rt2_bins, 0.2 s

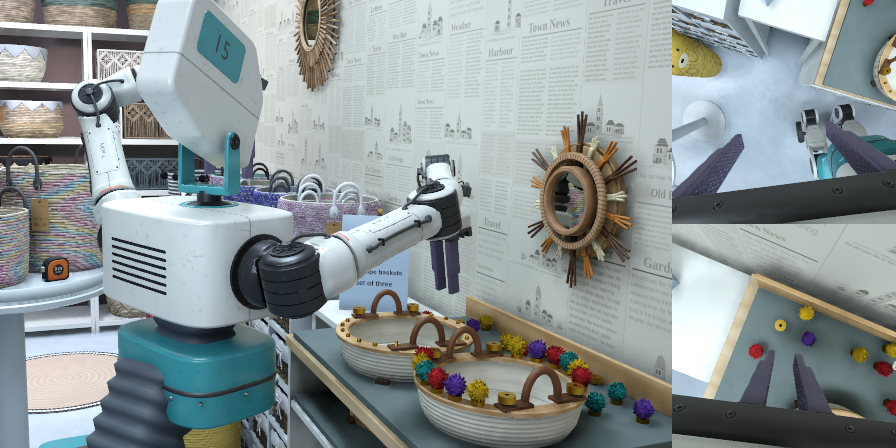R 629 -91 919, 17 -2 -99, -17 -98 -1, 30. L 327 296 1156, 0 0 -100, 0 -100 0, 128. Base. Camera -646 -1027 1274, 70 70 -14, 71 -70 2

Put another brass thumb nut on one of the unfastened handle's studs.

0 157 129 109 124 117 166 196 128 128 128 128 128 128 0 128 128 128
